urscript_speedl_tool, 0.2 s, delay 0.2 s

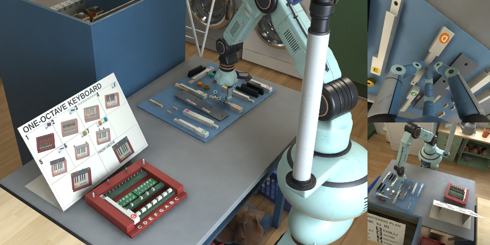R 182 1102 1686, 0 100 1, -66 1 -76, 6, tips 0 -17 147, 7 4 148, -7 4 147. Base. Camera 1140, 1 59 81, 100 -1 0

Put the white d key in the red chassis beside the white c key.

speedl(in_tool([0.000, 0.000, -0.041, 0.00, 0.00, 0.00]), a=5)
rq_move(255)
set_thumb([0.000, 0.007, -0.003])
set_index([-0.014, -0.009, -0.007])
set_middle([0.013, -0.004, -0.006])
set_base([0.000, 0.000, 0.00])
